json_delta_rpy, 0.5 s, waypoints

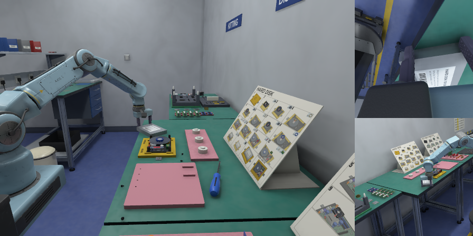R 619 -321 840, 0 0 -100, 60 -80 0, 62. Base. Camera -508 -496 1219, 96 -3 -29, -3 -100 0

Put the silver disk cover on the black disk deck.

{"arm": {"position": {"x": -1.2, "y": -3.4, "z": 31.6}, "rotation": {"roll": 0.3, "pitch": 0.1, "yaw": -4.1}}}
